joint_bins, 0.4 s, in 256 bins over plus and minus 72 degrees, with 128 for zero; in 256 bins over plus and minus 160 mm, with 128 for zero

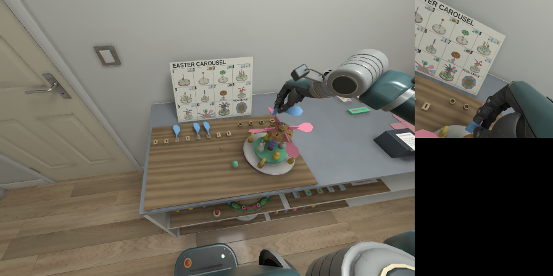R joints 82 88 -72 120 75 -63 47, 491 -324 269, 7 18 -98, 99 -15 4, 0, tips 15 39 124, 23 54 126, 7 54 126, -10 41 58, -22 41 52. Torso joints 754. Base. Camera 126 -17 619, 61 -9 -78, -15 -99 0

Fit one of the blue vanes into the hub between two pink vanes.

122 135 127 146 97 98 195 0 128 128 128 128 128 128 128 128 128 128 128 128 128 128 128 128 128 128 128
